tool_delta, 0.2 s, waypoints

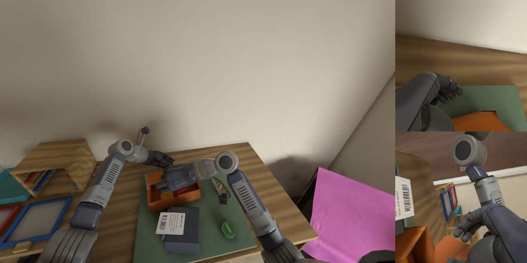R -107 473 352, -55 72 43, -78 -26 -56, 31, tips 15 24 125, 24 70 126, 6 70 126, -10 40 66, -21 39 59. L -121 530 511, 85 51 -13, 18 -51 -84, 78, tips 12 -1 124, 21 -94 126, 4 -94 125, -12 -94 122, -27 -95 107. Base. Camera 644, 0 56 83, 100 0 0

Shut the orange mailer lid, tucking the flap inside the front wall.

R515468482498497505499t500500500m500499500r500500500l500500500 L496500503501499501502t486502498i499499500m500500500r500500500l500499500 B500500500
